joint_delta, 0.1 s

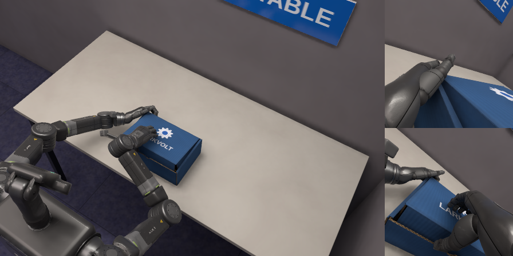R joints 60 4 -59 95 8 -94 58, 544 55 950, 23 0 -97, 97 4 23, 77, tips 16 2 125, 21 94 125, 4 94 125, -12 95 122, -27 94 107. L joints 67 27 -89 44 21 31 118, 692 108 881, 15 -93 -34, -96 -6 -27, 0, tips 65 -96 80, 23 -79 104, 4 -84 111, -13 -78 106, -31 -67 91. Torso joints 283. Base. Camera -141 -565 2297, 52 29 -81, 54 -84 4

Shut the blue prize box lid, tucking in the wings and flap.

R498500502504504493500509t499494499i500504500m500505500r500504500l499505498 L499500501501500499499500t500500500i500499501m500500500r500500500l500499500 B500500500
